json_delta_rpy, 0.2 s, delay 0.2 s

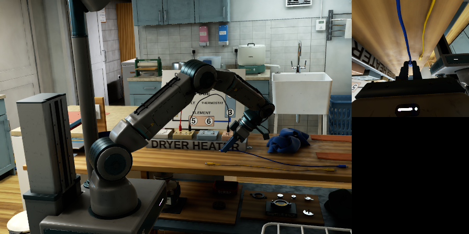R 362 433 60, -65 -3 -76, 5 -100 0, 10. Base. Camera 518 -966 556, -24 94 -25, 97 23 -5

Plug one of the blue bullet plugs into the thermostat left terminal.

{"arm": {"position": {"x": -24.4, "y": -3.5, "z": 38.0}, "rotation": {"roll": 2.2, "pitch": -9.7, "yaw": 11.9}, "grip": 0.00}}
